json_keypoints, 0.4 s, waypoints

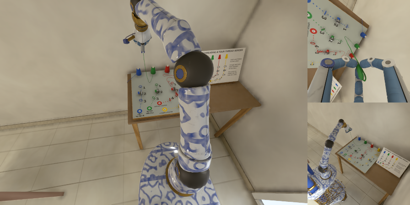R 675 135 1205, 55 2 -83, 83 1 55, 8, tips 0 -13 132, 10 6 132, -10 6 132. Base. Head -6 51. Camera 15 142 1504, 62 -7 -78, -11 -99 0
{"arm": {"points": [608.9, 132.3, 1305.0, 663.1, 135.1, 1197.1, 686.7, 135.4, 1212.6], "thumb": [0.0, -12.9, 132.1], "index": [9.9, 5.9, 132.0], "middle": [-10.3, 6.0, 132.1]}, "base": [0.0, 0.0, 0.000], "head": [-0.113, 0.897]}

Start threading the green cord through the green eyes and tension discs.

{"arm": {"points": [609.1, 132.7, 1304.9, 664.2, 135.4, 1197.5, 686.0, 135.8, 1211.9], "thumb": [0.0, -11.8, 131.4], "index": [8.7, 5.3, 131.3], "middle": [-9.5, 5.6, 132.0]}, "base": [75.3, 9.1, -0.001], "head": [-0.111, 0.897]}
